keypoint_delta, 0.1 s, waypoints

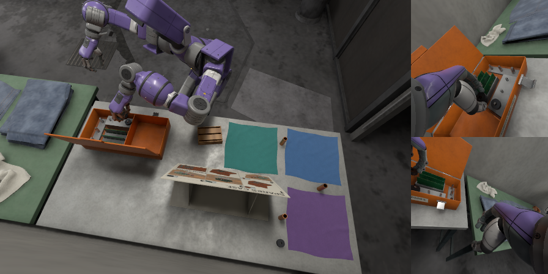R -524 782 796, 0 100 0, -64 0 -77, 32, tips 15 23 124, 24 70 125, 7 71 125, -10 41 66. L -363 823 540, 1 100 0, 68 0 73, 22, tips 15 -28 124, 24 -65 125, 6 -66 125, -10 -43 56. Base. Camera 955, 1 89 46, 100 -1 0

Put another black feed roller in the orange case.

R501500499499500501499500501t500501500i500499500m500499500r500500500 L460516514490501489510501510t502487496i499506498m500507497r500501500 B500500500
